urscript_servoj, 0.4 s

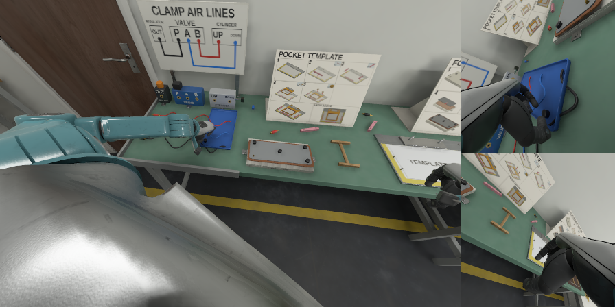R joints 80 55 -80 110 42 -69 47, 556 -269 154, 12 -19 -97, 98 18 9, 29, tips 15 16 125, 16 77 126, 6 44 74. L joints -9 69 -13 123 16 -57 44, 403 422 17, 6 30 -95, -100 4 -5, 13, tips 17 -27 106, 17 -67 108, 6 -43 74. Torso joints 339. Base. Head 38 54. Camera 115 45 535, 46 36 -81, 62 -78 0
servoj([1.3964, 0.9681, -1.3916, 1.9215, 0.7315, -1.1981, 0.8281]) # right
rq_move(178) # right
set_thumb([0.015, 0.016, 0.125]) # right
set_index([0.016, 0.077, 0.126]) # right
set_middle([0.006, 0.044, 0.074]) # right
servoj([-0.1650, 1.2128, -0.2237, 2.1417, 0.2796, -0.9939, 0.7714]) # left
rq_move(221) # left
set_thumb([0.017, -0.027, 0.106]) # left
set_index([0.017, -0.067, 0.108]) # left
set_middle([0.006, -0.043, 0.074]) # left
set_torso([0.339])
set_base([0.000, 0.000, 0.0000])
set_head([0.6688, 0.9434])

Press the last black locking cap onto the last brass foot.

rq_move(177) # right
servoj([-0.1599, 1.1910, -0.2387, 2.1244, 0.2594, -0.9842, 0.7649]) # left
rq_move(223) # left
set_index([0.017, -0.066, 0.108]) # left
set_head([0.6675, 0.9417])
